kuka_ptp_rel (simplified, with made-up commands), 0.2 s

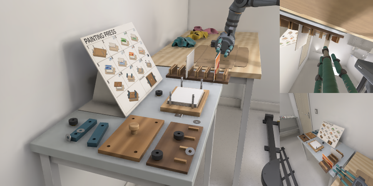R joints 38 0 80 85 16 112 -85, 492 -35 91, 2 99 -13, -50 -10 -86, 36. Torso joints 731. Base. Camera 372 1311 416, 35 -86 -37, -93 -37 -2

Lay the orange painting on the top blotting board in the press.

PTP_REL {A1 -0.19, A2 0.10, A3 3.61, A4 -3.18, A5 0.28, A6 -0.38, A7 -0.16}
